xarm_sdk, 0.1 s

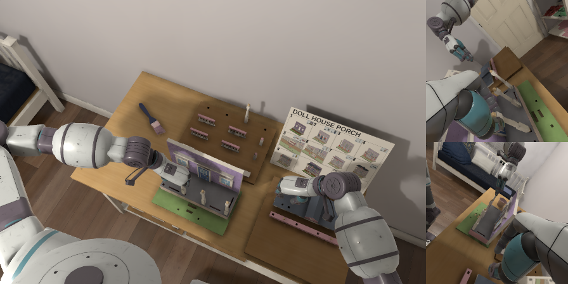R 513 -341 264, 0 0 -100, 11 99 0, 11, tips 22 36 153, 23 80 155, 9 55 93. L 462 53 225, 20 -4 -98, 1 100 -4, 0, tips 21 -43 153, 24 -72 155, 9 -56 79. Base. Camera 79 -209 1441, 42 15 -89, 32 -95 0
right.set_servo_cartesian([513.1, -340.8, 264.2, 179.9, 0.0, 173.5])
right.set_gripper_position(81)
right.move_thumb(21.8, 35.7, 153.3)
right.move_index(23.3, 80.3, 155.0)
right.move_middle(8.7, 54.7, 93.0)
left.set_servo_cartesian([461.8, 53.2, 225.2, -177.8, 11.8, 179.8])
left.set_gripper_position(0)
left.move_thumb(21.3, -43.4, 152.8)
left.move_index(24.2, -71.6, 154.6)
left.move_middle(8.9, -55.5, 78.9)
base.move(0.0, 0.0, 0.0)

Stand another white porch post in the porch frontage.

right.set_servo_cartesian([513.4, -341.1, 263.8, 179.9, 0.0, 173.5])
right.set_gripper_position(79)
right.move_thumb(22.0, 35.3, 153.3)
right.move_index(23.3, 80.2, 155.0)
right.move_middle(8.7, 54.8, 92.6)
left.set_servo_cartesian([462.3, 53.1, 225.1, -177.8, 11.8, 179.8])
left.move_thumb(23.5, -61.3, 146.4)
left.move_index(27.2, -53.8, 147.9)
left.move_middle(8.9, -55.5, 78.8)
